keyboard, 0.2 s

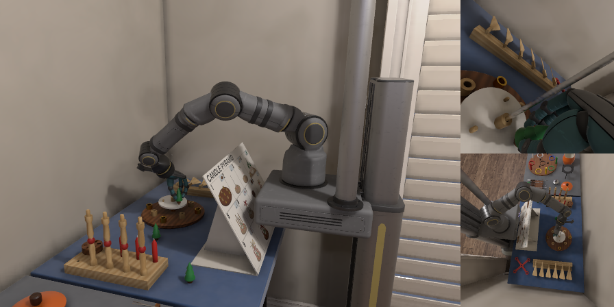R -184 449 1146, 7 100 4, 66 -7 75, 13, tips 14 25 104, 21 49 106, 5 51 105. Base. Camera 537, 0 25 97, 100 0 0

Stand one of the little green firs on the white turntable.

> d1 f6 s1 i1 j2 x13
